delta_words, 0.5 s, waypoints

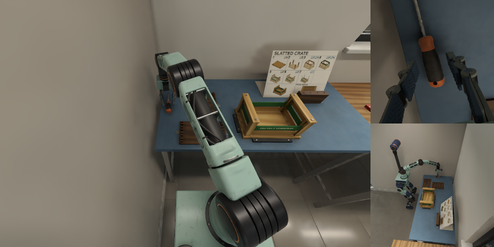R -110 640 669, 0 100 1, 99 0 11, 53. Base. Head 0 53. Camera 687, 0 79 61, 100 0 0

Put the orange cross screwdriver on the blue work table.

R up 115 tipaway 0 B500500500
